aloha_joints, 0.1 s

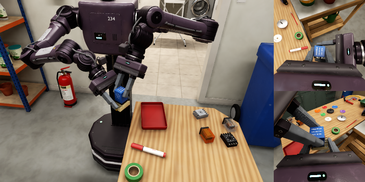R joints 64 18 -61 98 -52 -26 -100, 541 158 159, 41 72 -57, 87 -50 0, 56. L joints 93 58 -73 115 -76 -6 -62, 540 160 204, 50 -29 -82, -50 -87 1, 34. Torso joints 696. Camera 1090 293 607, -81 -11 -58, -14 99 0
[1.632, 1.009, -1.277, 2.014, -1.324, -0.110, -1.089, 0.31, 1.116, 0.321, -1.073, 1.705, -0.899, -0.453, -1.745, 0.51, 0.696]

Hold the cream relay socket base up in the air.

[1.632, 1.009, -1.276, 2.016, -1.324, -0.111, -1.088, 0.00, 1.116, 0.321, -1.073, 1.706, -0.901, -0.454, -1.742, 0.42, 0.696]
